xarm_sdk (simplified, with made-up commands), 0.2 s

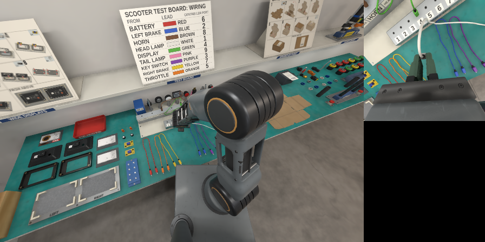R 408 168 956, 44 -2 -90, -4 -100 1, 12. Base. Head 0 55. Camera 11 166 1559, 57 0 -82, 0 -100 0
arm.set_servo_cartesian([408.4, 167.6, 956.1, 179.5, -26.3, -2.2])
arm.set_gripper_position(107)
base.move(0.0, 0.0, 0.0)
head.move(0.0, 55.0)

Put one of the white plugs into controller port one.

arm.set_servo_cartesian([434.4, 220.9, 940.4, 179.3, -31.7, 6.4])
arm.set_gripper_position(2)
head.move(-0.1, 54.9)
